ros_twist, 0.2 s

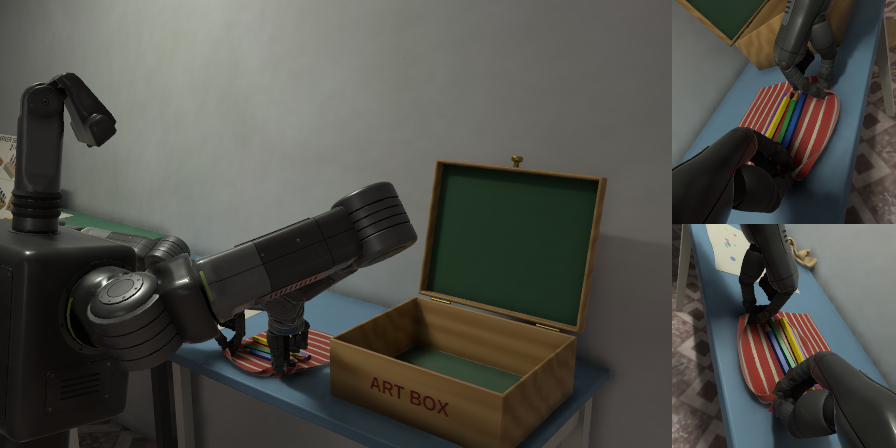R 466 -71 15, 0 0 -100, 74 67 1, 0, tips 17 47 121, 25 57 126, 5 51 123, -10 43 56, -22 42 51. L 472 86 14, 1 0 -100, -74 67 -1, 0, tips 18 -50 120, 26 -57 125, 5 -44 119, -10 -43 55, -22 -42 51. Base. Camera -420 -942 615, 75 62 -25, 63 -77 -1

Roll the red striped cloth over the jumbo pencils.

right_twist: {linear: {x: 0.000, y: 0.002, z: 0.018}, angular: {x: 0.00, y: 0.00, z: 0.00}}
right_gripper: {position: 0.000}
right_thumb: {thumb_x: 0.000, thumb_y: 0.000, thumb_z: 0.000}
right_index: {index_x: 0.000, index_y: 0.000, index_z: 0.000}
right_middle: {middle_x: 0.000, middle_y: 0.000, middle_z: 0.000}
right_ring: {ring_x: 0.000, ring_y: 0.000, ring_z: 0.000}
right_little: {little_x: 0.000, little_y: 0.000, little_z: 0.000}
left_twist: {linear: {x: 0.001, y: 0.000, z: 0.015}, angular: {x: 0.00, y: 0.00, z: 0.00}}
left_gripper: {position: 0.000}
left_thumb: {thumb_x: 0.000, thumb_y: 0.000, thumb_z: 0.000}
left_index: {index_x: 0.000, index_y: 0.000, index_z: 0.000}
left_middle: {middle_x: 0.000, middle_y: 0.000, middle_z: 0.000}
left_ring: {ring_x: 0.000, ring_y: 0.000, ring_z: 0.000}
left_little: {little_x: 0.000, little_y: 0.000, little_z: 0.000}
cmd_vel: {linear: {x: 0.000, y: 0.000}, angular: {z: 0.00}}
